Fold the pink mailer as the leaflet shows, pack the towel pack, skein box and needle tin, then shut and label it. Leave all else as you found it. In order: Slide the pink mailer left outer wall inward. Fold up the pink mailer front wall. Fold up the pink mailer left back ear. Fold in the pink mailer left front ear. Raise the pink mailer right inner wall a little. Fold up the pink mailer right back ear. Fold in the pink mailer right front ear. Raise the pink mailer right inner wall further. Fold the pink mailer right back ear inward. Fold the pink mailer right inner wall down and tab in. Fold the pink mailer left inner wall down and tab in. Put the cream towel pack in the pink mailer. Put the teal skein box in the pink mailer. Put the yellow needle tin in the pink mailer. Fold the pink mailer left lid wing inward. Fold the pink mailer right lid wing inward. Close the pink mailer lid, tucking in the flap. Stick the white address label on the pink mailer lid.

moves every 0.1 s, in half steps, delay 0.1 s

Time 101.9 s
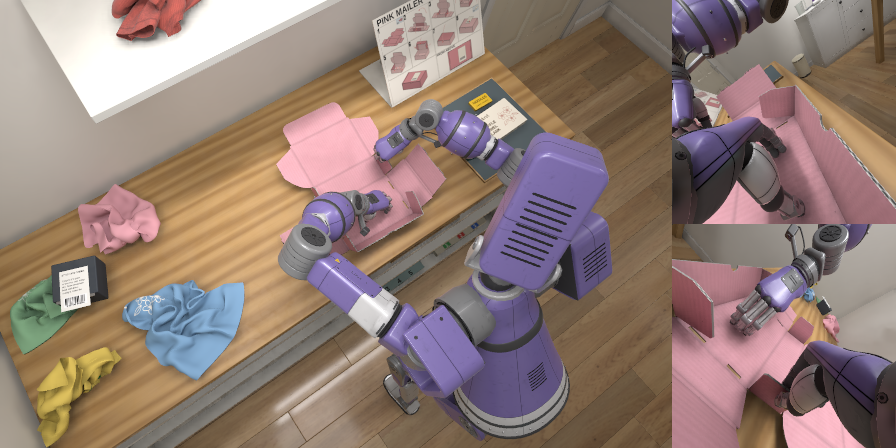C567 R544832445486596525417502444000t515541624i516553626m506544563r490542556e633794414 L536845402500600501419501441069t515496625i521411626m504411625r487411622e488751340

R523494462
R521500461
R521506460
R521514461 Lm497488502
R521520461
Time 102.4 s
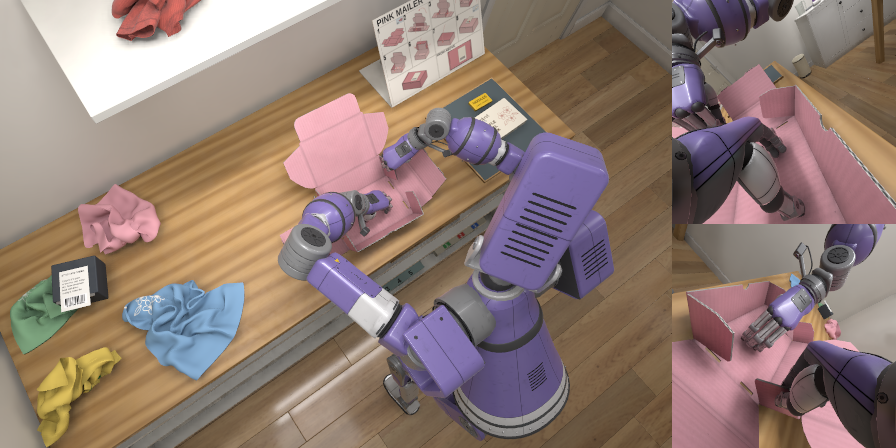C567 R549832436485596525417502444000t515541624i516553626m506545563r490543556e641795412 L536845402500600501419501441070t515496624i521411626m504411625r487411622e488751339

R517524467
R514524472
R510520482
R504514489
hold
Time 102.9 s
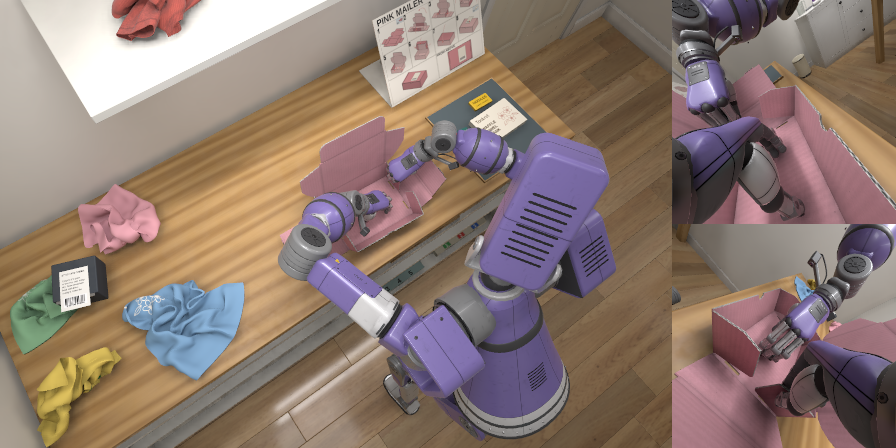C567 R553836430485596525417502444000t514541624i516552626m506545563r490543556e646797409 L536845402500600501419501441070t515496624i521411626m504411625r487411622e488751339

Lm497487501
Lt499495500
R500508498
R500510498
hold
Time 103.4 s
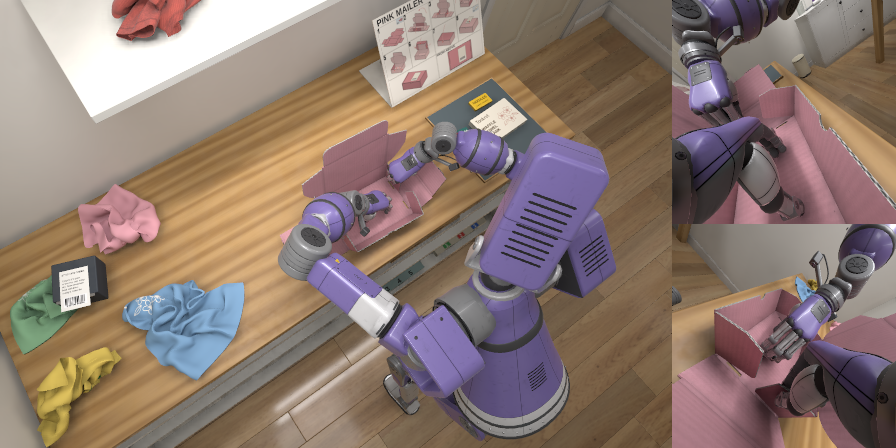C567 R553836429485596525417502444000t515541624i516552626m506545563r490543556e646797409 L536845402500600501419501441070t515495624i521411625m504411625r487411622e488751339

R500510498
Lt500495500
R500510500
Li501500500
Lm497487502
Lt500494501i501502500m497489502r501501500
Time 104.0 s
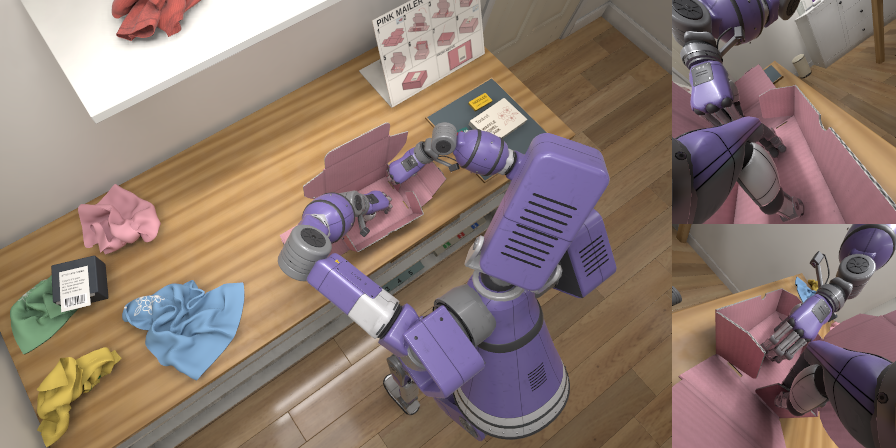C567 R553836429485596525417502444000t515541624i516552626m506545563r490543556e646798409 L536845402500600501419501441070t515495624i521411625m504411625r487411622e488751339

R500510500 L498512500
R500512500 L498486500t500493501i500501500m498490502
L500460502t500497500i499501500m500498500r500502500
L502438502t501493499i499505500m502510498r500504500
L484428499499490485500t501484498i499510500m502514498
L457424493496474462500t500501500i500502500m501499500r500502500
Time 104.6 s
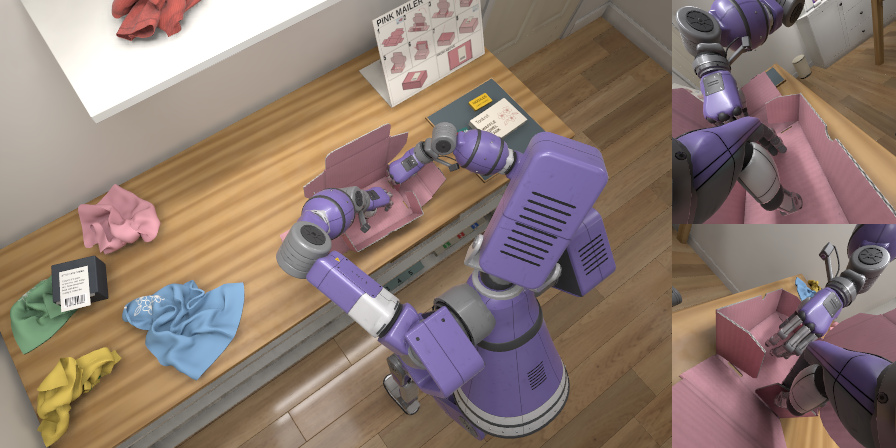C567 R553836429485596524417502444000t515541624i516552626m506545563r490543556e646798409 L536836402500600500420500441059t515487624i521415625m503410625r488414622e486744336

L433420490496464444500t499505500i500501500m501500500r500503500
L427420488497460438500m500504500
L438442483499462440500t500503500
L458476477498462442500
L471502471496462442500
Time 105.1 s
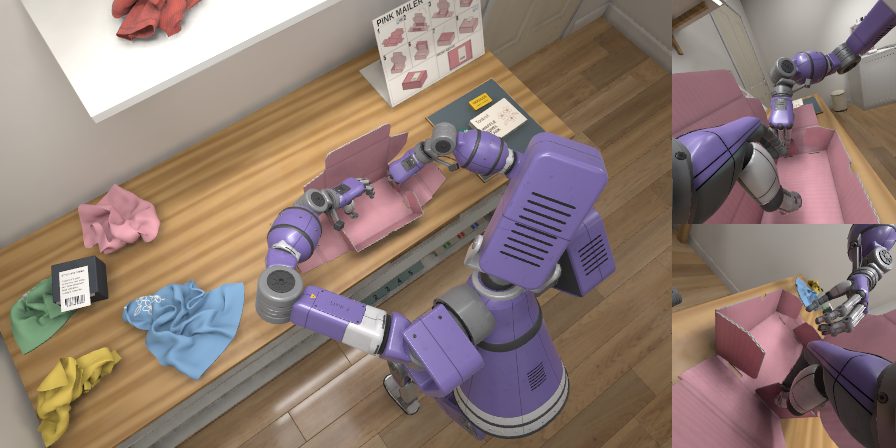C567 R553836429485596524418502444000t515541624i516552626m506545563r490543556e646798409 L523817399545589505449530419056t515488624i521418625m504416625r488417622e473757310

L474510468497462440500
L474510468498464442500
L477512466498462442500
L479512467498462442500
L479514467499462440500
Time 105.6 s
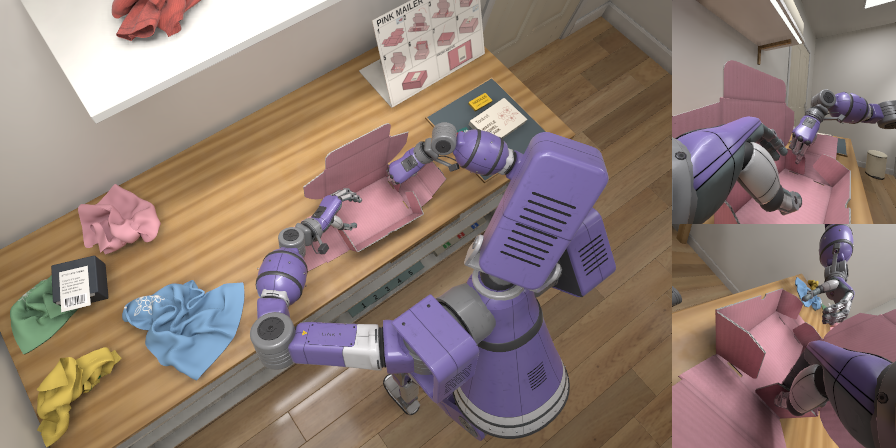C567 R553836429485596524418501443000t515541624i516552626m506545563r490543556e646798409 L519818392578557524497542409056t515488624i521418625m504417625r488417622e473775290

L479512467498462442500
L482512468498462442500
L487510475498470454500
L492508488
hold
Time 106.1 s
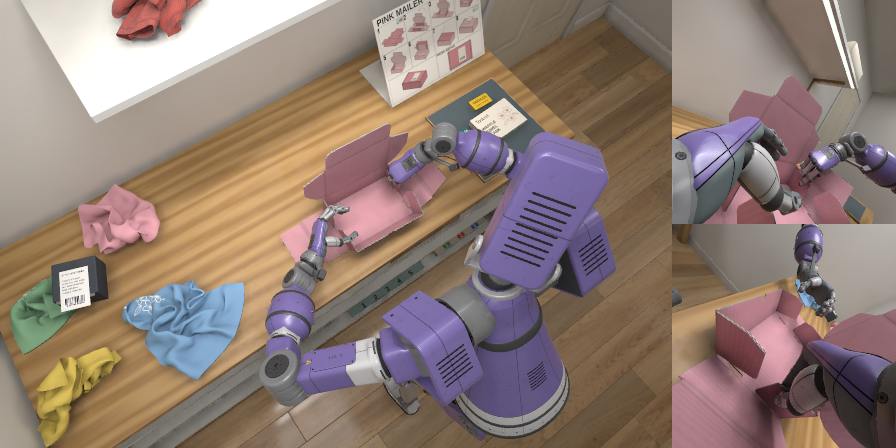C567 R553836429485596524418502443000t515541624i516552626m506545563r490543556e646798409 L515818385585521548540532414056t515488624i521418625m504417625r488417622e478786277

hold
R500512500
hold
Rt506533482
L500502502
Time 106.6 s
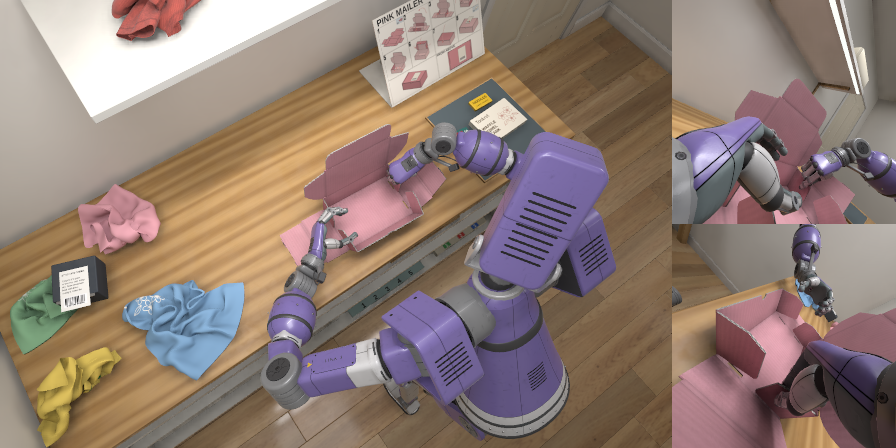C567 R553837429485596524418502443000t515541624i516552626m506545563r490543556e646798409 L514819385585520548541532414056t515488624i521418625m504417625r488417622e478786277

hold
hold
L500504502
L502516502500500498500
L502530502
L499532506
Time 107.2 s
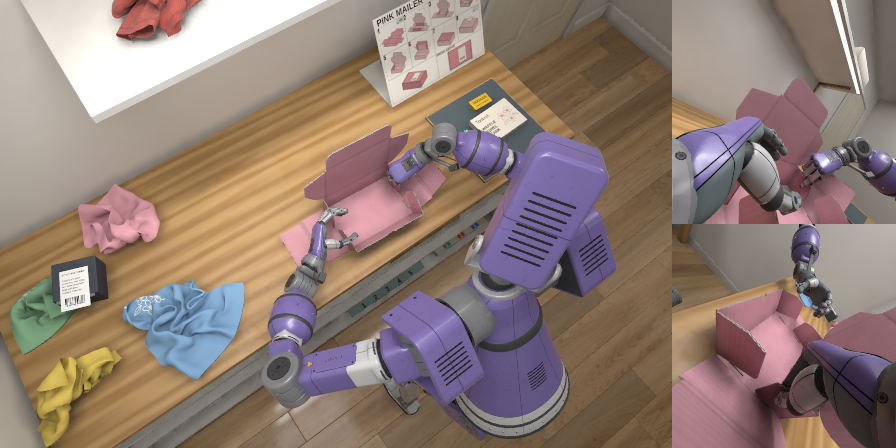C567 R553837429485596524418502443000t516541624i516552626m506545563r490543556e646798409 L515822385586519548541531414056t515488624i521418625m504417625r488417622e479788278

L494526511
L488516518
R502510500 L484508525
L486506526502500502500
L487506522505500503500t497501500
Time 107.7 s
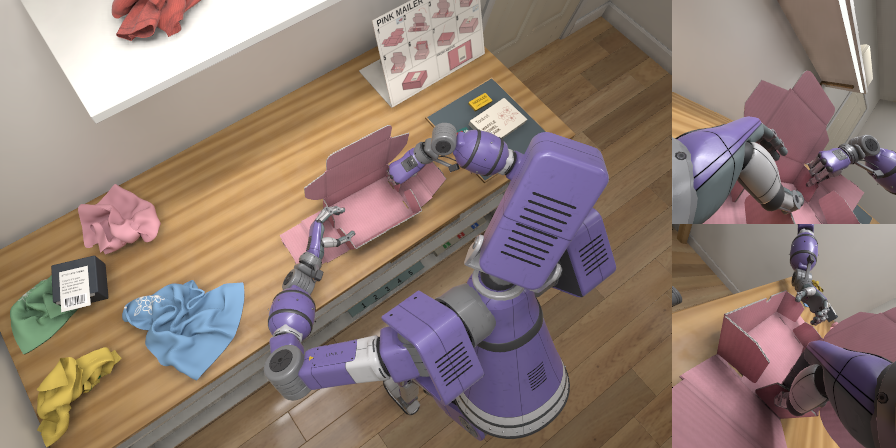C567 R553837429485596524418502443000t516541624i516552626m506545563r490543556e646798409 L512825390586520548541532414055t517488624i521418625m504417625r488417622e480790283

L488508518
L488510520t496501500
L493514515497500497500t496502500
L496514507491500496500t495502500
L500512502
